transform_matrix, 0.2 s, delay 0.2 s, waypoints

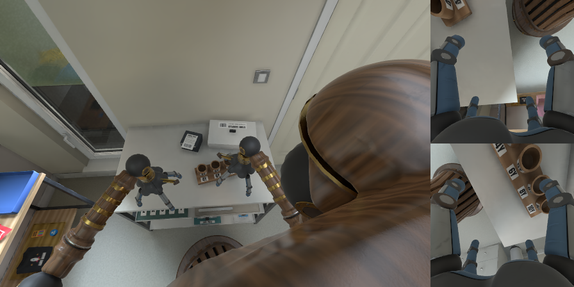R 342 -360 187, 6 5 -100, -14 -99 -6, 195, tips 0 -110 179, 109 0 179, 0 109 179, -109 0 179. L 495 -3 202, 3 -4 -100, -100 -4 -2, 195, tips 0 110 179, 110 0 179, 0 -110 179, -110 0 179. Base. Camera 92 -41 1050, 46 -33 -83, -58 -81 0
right matrix: 0.988 -0.138 0.064 0.342 -0.141 -0.989 0.049 -0.360 0.057 -0.058 -0.997 0.187; gripper: 0.195; thumb: 0.000 -0.110 0.179; index: 0.109 0.000 0.179; middle: 0.000 0.109 0.179; ring: -0.109 0.000 0.179
left matrix: 0.041 -0.999 0.026 0.495 -0.998 -0.043 -0.042 -0.003 0.043 -0.024 -0.999 0.202; gripper: 0.195; thumb: 0.000 0.110 0.179; index: 0.110 0.000 0.179; middle: 0.000 -0.110 0.179; ring: -0.110 0.000 0.179
base: 0.000 0.000 0.000

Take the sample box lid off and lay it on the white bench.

right matrix: 0.988 -0.138 0.065 0.342 -0.141 -0.989 0.050 -0.361 0.058 -0.058 -0.997 0.186
left matrix: 0.041 -0.999 0.027 0.494 -0.998 -0.043 -0.042 -0.004 0.043 -0.025 -0.999 0.201
base: 0.048 0.061 -0.072
